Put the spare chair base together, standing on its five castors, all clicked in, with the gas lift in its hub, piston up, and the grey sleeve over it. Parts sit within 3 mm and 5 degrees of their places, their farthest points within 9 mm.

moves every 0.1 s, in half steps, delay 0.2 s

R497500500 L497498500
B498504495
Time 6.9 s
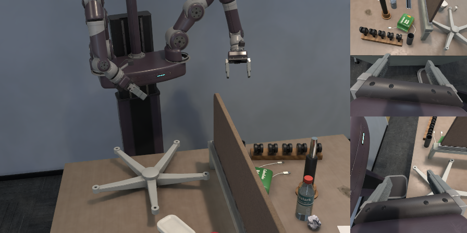C529 R455694661564574523541493409094e412588671 L571703714497573432400500504094e547596748

B494515482
B489530464
B485543448
B482552438
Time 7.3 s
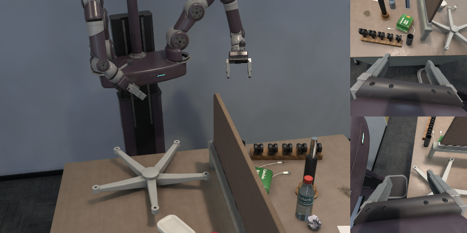C529 R454694662565573521538493408094e412588674 L572702711495573432400501508094e549596747

B481556434
B481554435
B483547442
B487537455
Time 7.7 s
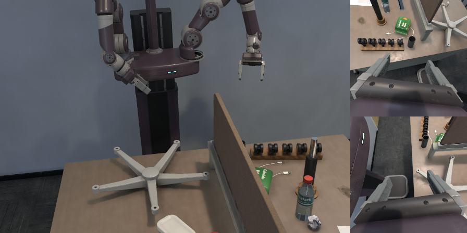C529 R460694675567574511524493403094e420588693 L584703705484573433403500523094e568596742

B492523472
R492500496
hold
hold
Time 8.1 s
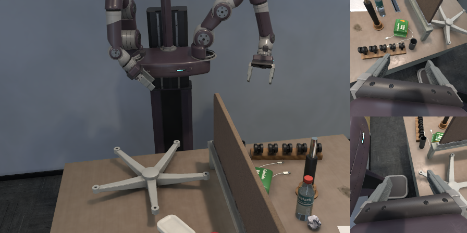C529 R466694684568574501510492401094e428588706 L593703696475573436407500536094e581595736

hold
hold
hold
hold
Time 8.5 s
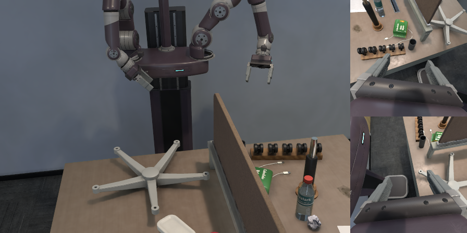C529 R465694683568573501510493401094e428588707 L592702696476573436407500536094e581596735

hold
hold
hold
R498506501e500508500 L498506501e500508500
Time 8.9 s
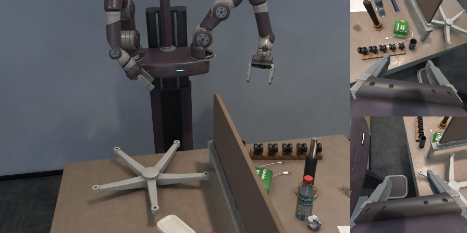C529 R466694683568574501510493401094e429588707 L593703696475573436407500536094e581596736

R500518500e500518500 L500518500e500520500
R498530501e501530502 L500528500e500530500
R498538501e500538500 L498538501e500538500
R498548501e499546496 L497548502e504548499
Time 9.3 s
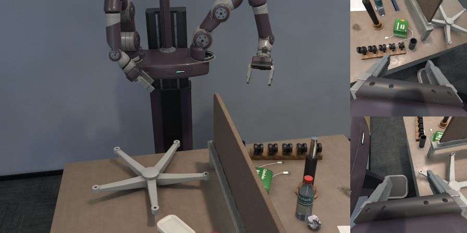C529 R465696683568574501510493401094e429589707 L592705696475573436407500536094e581598735

R498554501e498552491 L497552500e507552499
R497548500e499548496 L497546500e504546499
R497542500e499542498 L498542501e500542500
R498540501e500542500 L498540501e498542501
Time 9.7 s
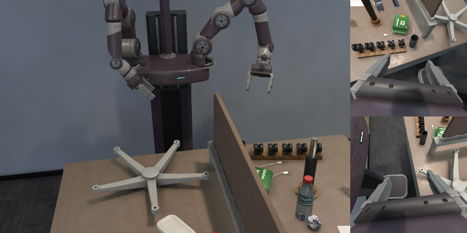C529 R466707683568574502510493401094e428599705 L592716696475573436407500536094e582607735

R497544502e501544502 L498542501e500544500
R498544501e500544500 L498542501e500544500
R498544501e500544500 L498542501e500544500
R498544501e500544500 L497542500e500544500
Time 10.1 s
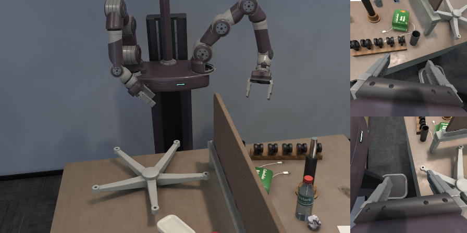C529 R465716683568574501510493401094e428608705 L592725696475573436407500536094e583616735

R497542500e500544500 L497542500e500544500
R497540500e501542502 L498542501e500544500
R498540501e500542503 L498540501e498542501
R498542501e501542502 L498540501e498542501
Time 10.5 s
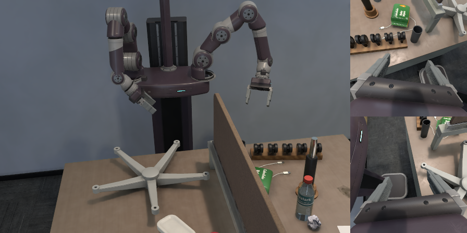C529 R465726683568574501510493401094e428617705 L592734696475573436407500536094e583626735

R498542501e500544500 L498540501e497542500
R498544501e500544500 L498542501e500544500
R498542501e501544502 L497540500e500542500
R497538500e501540504 L497536500e497540500
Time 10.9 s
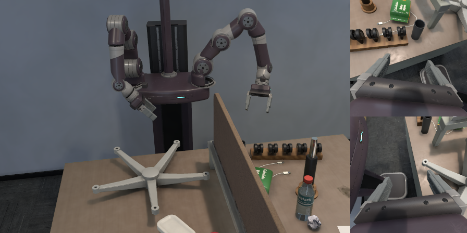C529 R466735683568574501510493401094e428626705 L592743696475573436407500536094e582635735

R497528500e501534512 L498528501e490534500
R498518501e502522509 L498518501e493524501
Re501510504
hold
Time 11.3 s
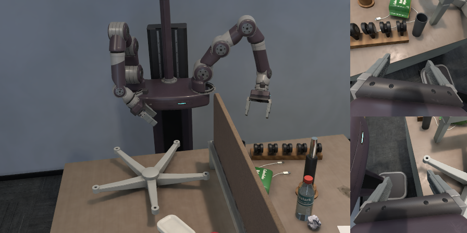C529 R465742683568574501510493401094e428635706 L592751696475573436407500536094e582643735

hold
R497504502495492506460 L491502502503506498461
R494508505489482511460 L482506503508512497500
R493512508483472518460 L469510506515522493500
R491516507478464524489 L459514509520530490500
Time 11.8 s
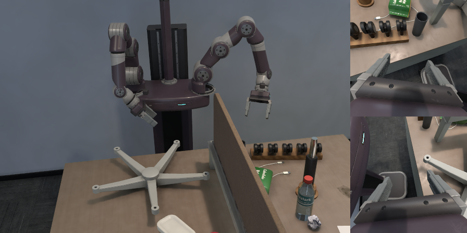C529 R465743683566575502512492401092e429636707 L592751696475574437407500538086e581644735

R488516504472460526500 L457514513523534487500
R487514500471458528500 L461512515522534486500
R486514495472458526500 L469512516521536484500
R484512489471460525500 L475512517519536483500
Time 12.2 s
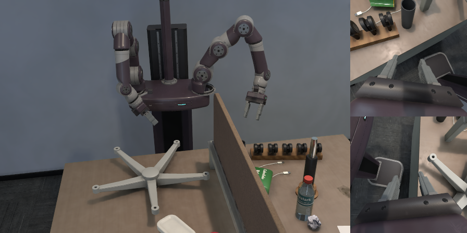C529 R464746684553585504537481409050e433634710 L585754698469583453416500555055e577642730

R482510483470460526500 L482512516518536481500
R483506478470460526500 L488508514517536479500
R485504474468460524500 L494508512514536476500
R486502468468460524500 L502506509512536476500
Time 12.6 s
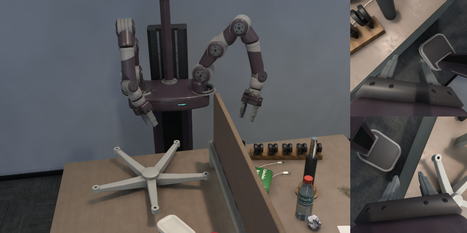C529 R461748682536593498566473430050e436633714 L580757701471592473433501574055e572639725

R489500466470460523500 L506504508510536474500
R491496462469458522500 L512504503509536475500
R491494459467460523500 L515502496506536475500
R494492456467460523500 L517500492505536474500
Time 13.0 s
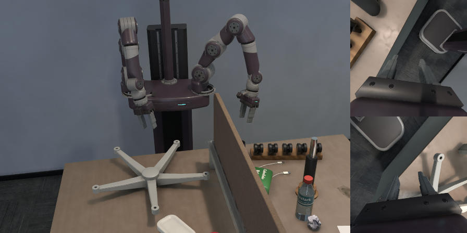C529 R459749675522596485588474459050e439632716 L580758703482598488456503590055e568637721

R499490456467460523500 L519498488502536473500e478496492
R502488453466460521500 L521498484500536474500
R503488452467460520500 L520496480499536476500
R506484452466460521500 L520494474496536475500
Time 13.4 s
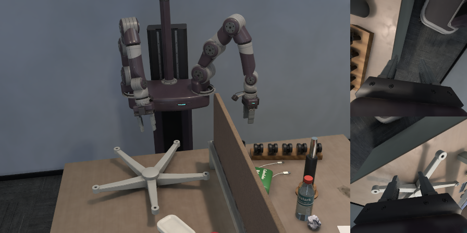C529 R458747666513593467598484493050e440633718 L584759702498600494482506598055e564636718

R509484453466460521500 L521494469494536476500
R513482455466460521500e507508492 L520494467493538478500
R517482454467460523500e510502477 L516492462493538478500
R521482456467460520500e514500469 L515492458490538477500
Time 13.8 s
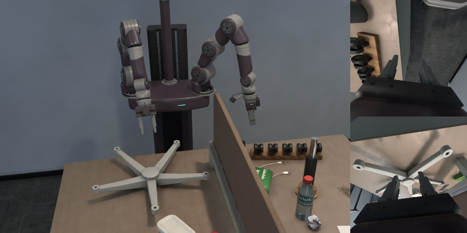C529 R460745657512586451598498520050e440637721 L588758697512599491506508599055e561636716

R521484459467460520500 L511494456488538479500
R523482462467460520500 L507492454490538480500
R527486466466460521500 L506490455488538481500
R527486469465460520500 L505490454488538481500
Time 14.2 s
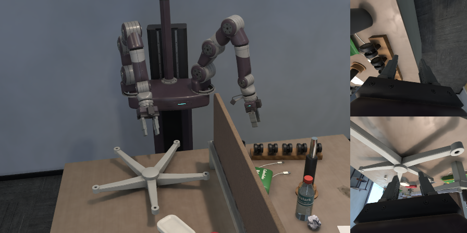C529 R465741646517573434584524548050e443638716 L592757687524595478538511592055e562636713

R528488474465458520500 L502492453488540484500
R528492478466458518500 L499492453486540485500
R529496482466460518500 L496492455486540485500
R530498490465460517500 L493494458486540485500
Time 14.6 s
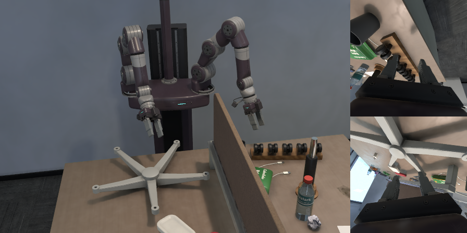C529 R471738639528559424562549561050e444642711 L593756677528589464564511576055e563637711

R529502495464460515500 L491496459485540487500
R527506502464460515500 L490496465485540487500
R523510510463460514500 L490498470486542488500
R519514518460458511500e485550448 L490500475486542488500
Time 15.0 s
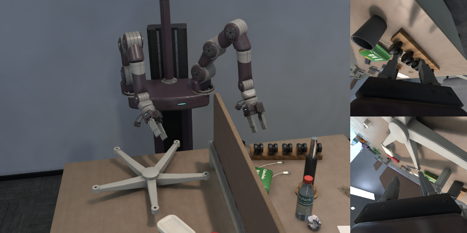C529 R478738637544544422536571560050e444648705 L592755668524582447584510553055e566640709

R512520531459460506500 L491502479484540489500
R505522542458462502500 L492506486484540489500
R493520556458466497500 L494508495484540489500
R483518563458472492500 L495508504485536491500
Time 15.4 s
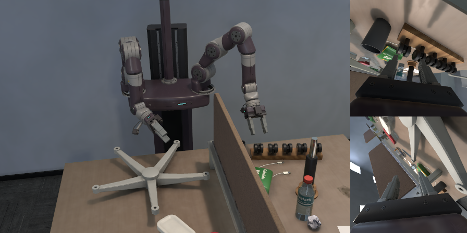C529 R482741640564527428514588545050e442659696 L591755662512574434597506525055e572645709

R480512556469480489500 L496508508487528493500
R485506539480488490500 L498504507491518495500
R490502520491496495500 L498502507496510498500
R495500506496498498500
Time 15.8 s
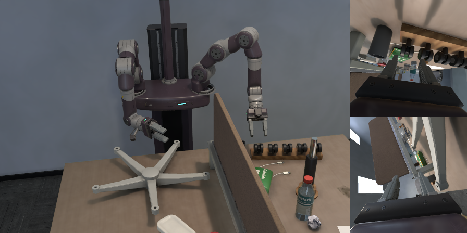C529 R480745652578505437511597521050e433674690 L590757661499566425600501499055e580651711

L498498501
hold
hold
hold
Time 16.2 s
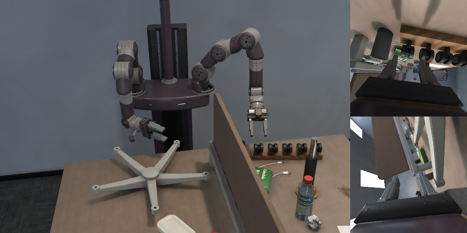C529 R479745654579500439512598516050e431677689 L590758662496565424600500495055e582652712

hold
hold
R498498504
L498496504
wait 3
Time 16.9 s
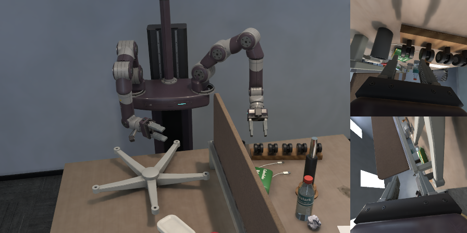C529 R479745654579500439512598517050e431677689 L590758662496565424600500495055e582652712

R498512501500498500500 L496502495
R498528501500494500500 L494508492
R499552498500488500500 L491518485
R500572497500484500500 L490526477
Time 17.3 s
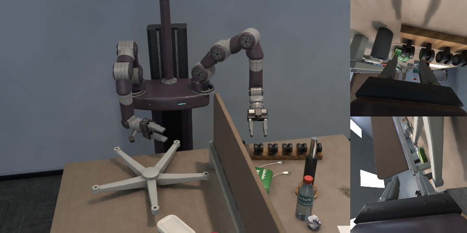C529 R479746654580500440512598517050e431678689 L590758662496565424600500495055e582652712

R505576496500484500500 L491528469
R506568495500486500500 L493528468
R515548493500490500500 L497524470497500500500
R526532488500494500500 L496522472
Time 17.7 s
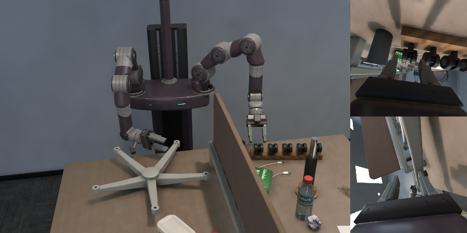C529 R480761653586500449511598518050e428692684 L588764656496565424600500495055e583657706

R538516481 L497520477
R546506475501500502500 L497516480
R541500478 L498512484
R529498485 L499508488
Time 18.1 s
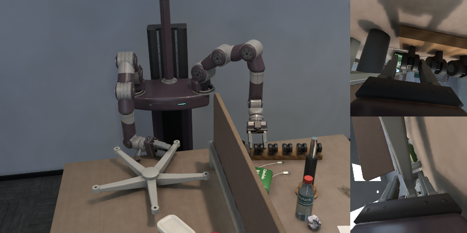C529 R485768650588499453510598518050e432700682 L587769650496564423600500495055e583663701

R512496493
hold
L498496501
hold
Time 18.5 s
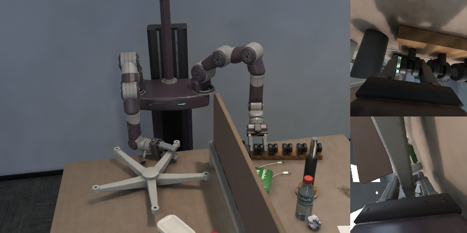C529 R492768646588500453510598518050e438700681 L587771648496564424600500495055e583665698

R498498501500500500460 L498498501500498500460
R498498501500500500460 L498498501500500500460
R498498501500500500460 L498498501500500500460
R500500503500500500490 L498498501500500500490
R500500503500500500490 L498498501500500500490
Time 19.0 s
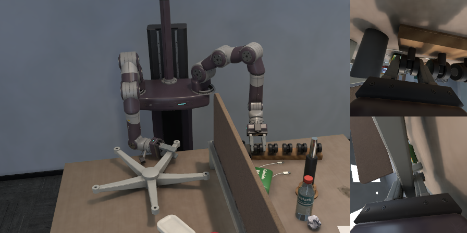C529 R492767646588500453510598519030e438700681 L587771648496564423600501495045e583665698

R500500503500500500490 L498498501500500500490
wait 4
R508500504500504500500 L498486501
R522500506500510500500 L498470501
R538500503500518500500 L498452501
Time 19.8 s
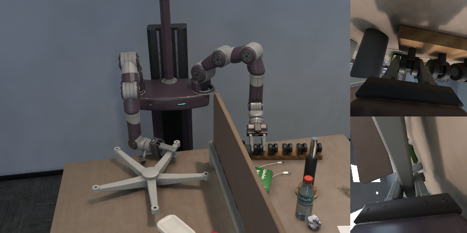C529 R492768646588500452510598518031e439700681 L587771648496564423600501495046e583665698

R549500495500526500500 L495442504
R551502484500530503500 L486436511500504500500
R546502475500530503500 L475436517
R537502466500532503500 L463436521497506500500
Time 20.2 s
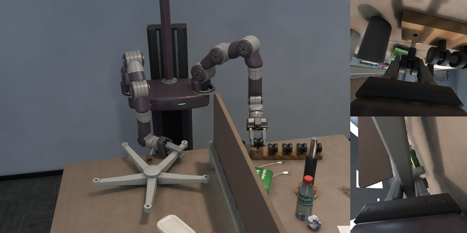C529 R499767646581499441513598517031e450700684 L587763648496564424600500495046e579657701

R532500460501532502500 L450436521497508500500
R525500453501532502500 L433442514498510501500
R517502447501532502500 L416450506498512501500
R500502442501530502500 L400458499497512500500
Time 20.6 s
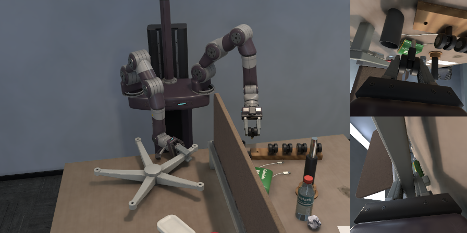C529 R508767637562499422517598512031e465700689 L579748652493564423600500491046e571645707

R484502437501530502500 L390464492496512501500
R465502431501530502500 L385472485497512502500
R449502428501530502500 L385476482497512502500
R437502432501528502500 L386480477498514501500
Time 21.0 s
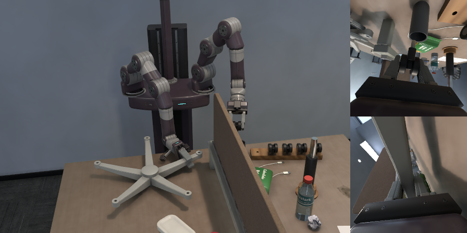C529 R508767624542499409520598508031e472702691 L559740651488563423599500484046e557637708

R435502442501524502500 L387484468498514501500
R447502460501516502500 L391490458497512502500
R461502479501510502500 L397494448497512502500
R480502493 L404500438496514501500
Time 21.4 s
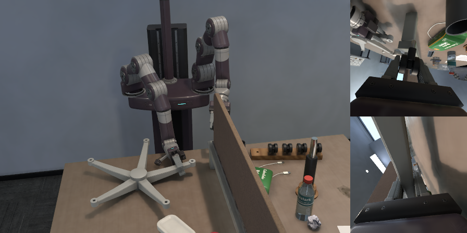C529 R497767611526499403521598505030e469703686 L536737645481562424597500476046e543634706

L414506428496512501500
L423512420498512501500
L431514414498512501500
L438514416497510500500
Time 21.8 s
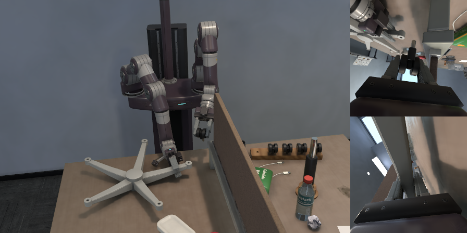C529 R494767609523499403521598504031e468703685 L518738631474560424595500468046e532636698

L444516424496508501500
L457518445498506501500
L472520464498506501500
L487524483
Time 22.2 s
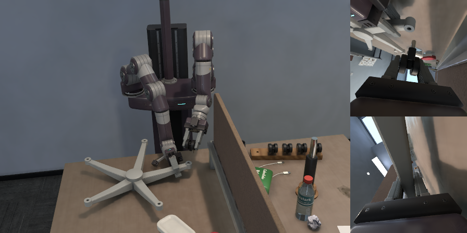C529 R494767609523499403521598504030e468703685 L506742614469559426592500462046e526643688

L494524495
L498516501
hold
hold
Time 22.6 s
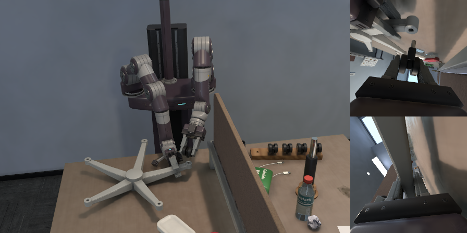C529 R494767609523499403521598504030e468703685 L503747611467559426592500460046e524649683

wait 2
L495502504
L492506506501500502500
L489510509500500503500
L490512510500500503500
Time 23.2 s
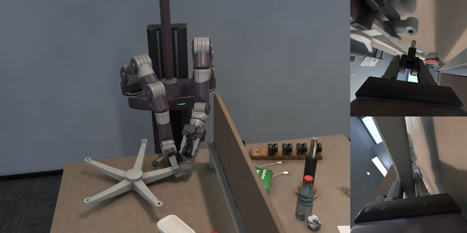C529 R494767609523499403521598504030e468703685 L503747611467559426592500460046e524650682

L493514508
L497514502
L498516501
L498516501
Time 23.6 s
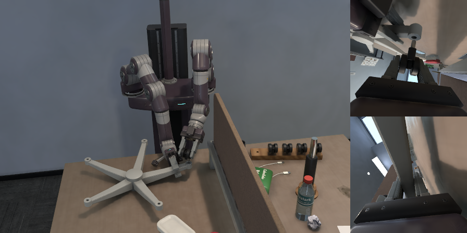C529 R494767609523499403521598504030e468703685 L501750612466558426592502460046e523651680

L500514503
L500512503
hold
hold
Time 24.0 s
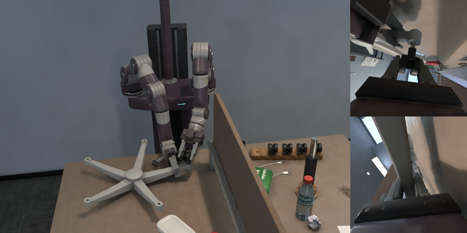C529 R494767609523499403521598504030e468703685 L501754612466558426591502460046e523654678

hold
R497500500 L500502500
R497496500 L500508500
R497492500 L500512500
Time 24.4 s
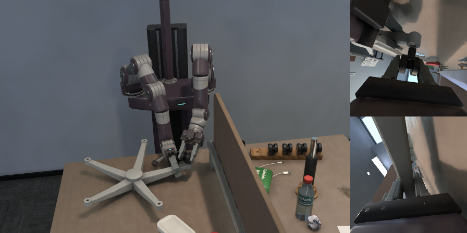C529 R494767609523499403521598504030e468703685 L501755612466558426592502460046e523655678

R498486501 L498514501500500500500
R498484501 L498518501
R498480501 L498520501
hold
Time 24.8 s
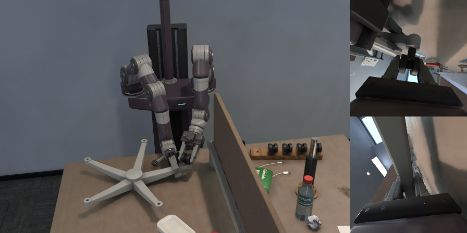C529 R493767609523500403520598505030e468703685 L501756612465558426592503460046e523656677

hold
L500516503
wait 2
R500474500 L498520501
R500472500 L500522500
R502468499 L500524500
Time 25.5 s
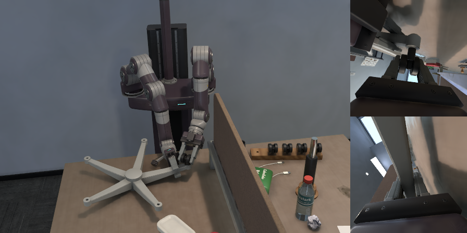C529 R493768609523501403519598505030e467703685 L501757612465558426591503460045e523657676

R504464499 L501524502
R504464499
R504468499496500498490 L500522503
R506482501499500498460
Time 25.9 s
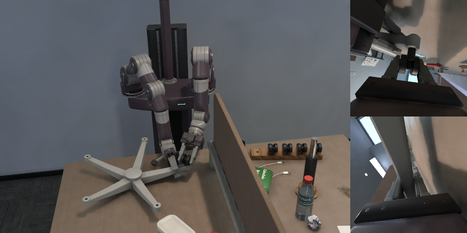C529 R493767609523502403520598506036e467702685 L501758611465558426591504459045e523658676

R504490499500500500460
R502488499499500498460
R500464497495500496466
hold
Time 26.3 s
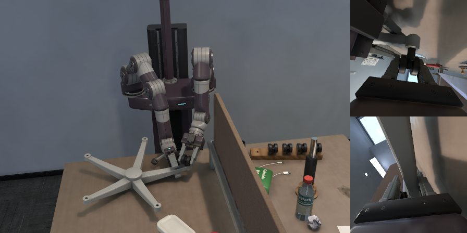C529 R493768609523503403519598507034e468702685 L501758611464558427591505459045e523658676

R503464498
hold
hold
R502468496494500499500 L504516505
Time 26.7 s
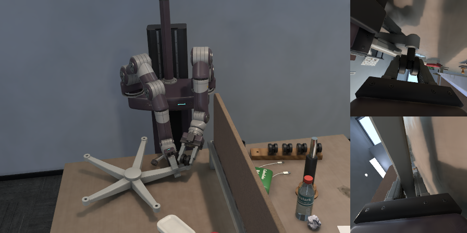C529 R493768609523503403520598507030e468702685 L501757611465558426591504459045e523658676

R502472496 L504510505
R502482496 L503500508
R502490496 L505492509
R499498498 L505488509
R496504498 L503488510
